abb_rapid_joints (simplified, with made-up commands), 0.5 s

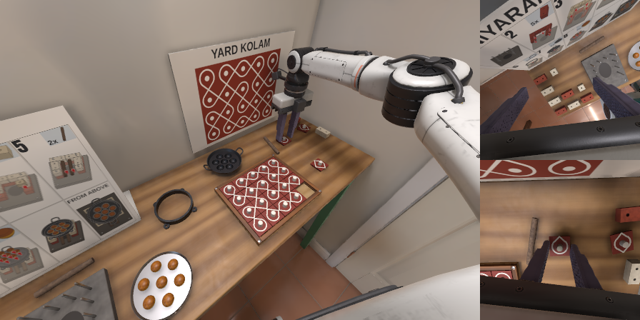R joints 95 27 -112 39 108 -82 -2, 631 -335 29, 0 0 -100, 20 -98 0, 40. L joints 31 117 -8 117 123 -100 21, 276 430 238, 0 0 -100, 0 -100 0, 128. Torso joints 329. Base. Head -16 45. Camera 148 -23 450, 68 -19 -71, -27 -96 0
T_ROB_R: MoveAbsJ [95.4,27.1,-111.6,38.7,108.3,-82.0,-2.1], v10, fine, tool0;
T_ROB_R: g_MoveTo 40.4;
T_ROB_L: MoveAbsJ [31.3,117.0,-8.3,117.3,122.5,-100.3,20.9], v10, fine, tool0;
T_ROB_L: g_MoveTo 128.0;
Set_torso [329.0];
Set_base [0.0,0.0,0.0];
Set_head [-15.9,45.0];

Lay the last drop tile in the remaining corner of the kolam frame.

T_ROB_R: MoveAbsJ [94.9,27.0,-111.5,38.6,108.0,-81.5,-2.0], v20, fine, tool0;
T_ROB_R: g_MoveTo 0.4;
T_ROB_L: MoveAbsJ [31.2,117.0,-8.3,117.2,122.5,-100.4,20.9], v10, fine, tool0;
